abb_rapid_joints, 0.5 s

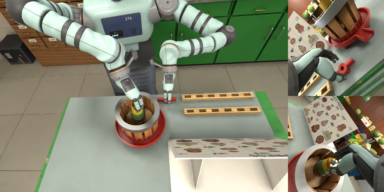R joints 131 42 -111 95 -103 52 -129, 556 7 197, 0 1 -100, 94 35 1, 25, tips 13 20 104, 20 57 105, 5 56 105. L joints 59 61 -53 134 74 -102 102, 443 149 57, 0 0 -100, -99 17 0, 48, tips 13 -9 105, 21 -69 106, 6 -70 106. Torso joints 221. Base. Camera 892 25 686, -60 2 -80, 15 98 -8
T_ROB_R: MoveAbsJ [131.2,41.7,-110.6,94.9,-103.2,51.6,-128.6], vmax, fine, tool0;
T_ROB_R: g_MoveTo 24.6;
T_ROB_R: Set_thumb [12.7,19.5,104.5];
T_ROB_R: Set_index [20.0,57.1,105.4];
T_ROB_R: Set_middle [5.1,56.3,105.3];
T_ROB_L: MoveAbsJ [59.4,61.4,-53.0,133.9,74.2,-101.6,102.1], vmax, fine, tool0;
T_ROB_L: g_MoveTo 47.8;
T_ROB_L: Set_thumb [13.0,-9.1,104.7];
T_ROB_L: Set_index [20.6,-69.1,105.5];
T_ROB_L: Set_middle [5.6,-70.0,105.8];
Set_torso [221.0];
Set_base [0.0,0.0,0.0];

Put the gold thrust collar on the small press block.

T_ROB_R: MoveAbsJ [131.2,41.6,-110.6,94.8,-103.2,51.7,-128.7], vmax, fine, tool0;
T_ROB_R: g_MoveTo 26.9;
T_ROB_R: Set_thumb [12.6,17.6,104.5];
T_ROB_R: Set_index [20.2,58.8,105.5];
T_ROB_R: Set_middle [5.1,58.0,105.3];
T_ROB_L: MoveAbsJ [56.7,60.4,-54.0,132.9,69.7,-99.6,100.8], vmax, fine, tool0;
T_ROB_L: g_MoveTo 36.8;
T_ROB_L: Set_thumb [13.0,-15.1,104.7];
T_ROB_L: Set_index [19.6,-64.1,105.5];
T_ROB_L: Set_middle [5.6,-64.0,105.8];
Set_base [0.0,-0.1,0.0];
